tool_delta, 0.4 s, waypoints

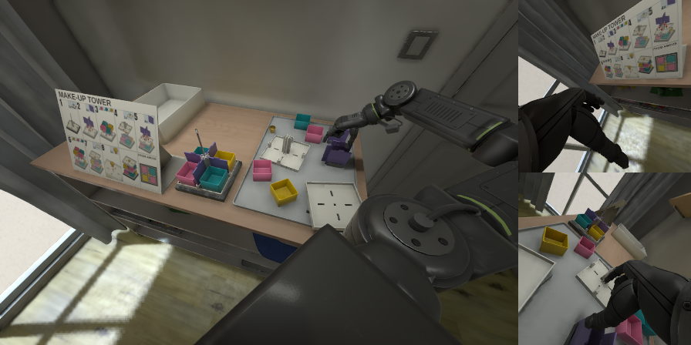R 268 384 470, -9 100 3, -95 -10 29, 44, tips 13 1 105, 13 79 105, 5 36 62, -8 34 56, -18 33 50. L -486 279 116, 0 100 0, 61 0 -79, 81, tips 13 10 103, 18 -89 104, 3 -90 105, -11 -90 102, -24 -88 86. Base. Head -38 49. Camera 527, 0 75 66, 100 0 0

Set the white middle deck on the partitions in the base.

R469601528505499522482t500508500i500492500m500501500r500500500l500500500 L499500500 B500500500 E500500
